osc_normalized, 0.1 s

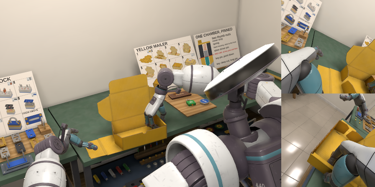R 730 -58 914, 0 -25 -97, 0 97 -25, 5, tips 23 47 152, 29 73 153, 6 72 152. L 710 324 975, 2 -88 -48, -98 -10 15, 119, tips 22 44 130, 30 -160 130, 6 -160 131. Base. Camera -561 690 1849, 80 -40 -45, -47 -88 -5

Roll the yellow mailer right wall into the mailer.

[-0.005, 0.008, 0.001, 0.013, 0.003, 0.002, 0.91, 0.000, -0.022, 0.006, 0.000, 0.017, 0.004, 0.000, 0.000, 0.000, 0.000, 0.003, 0.000, 0.000, 0.000, 0.000, -1.00, 0.000, 0.000, 0.000, 0.000, 0.000, 0.000, 0.000, 0.000, 0.000, 0.000, 0.000, 0.000]
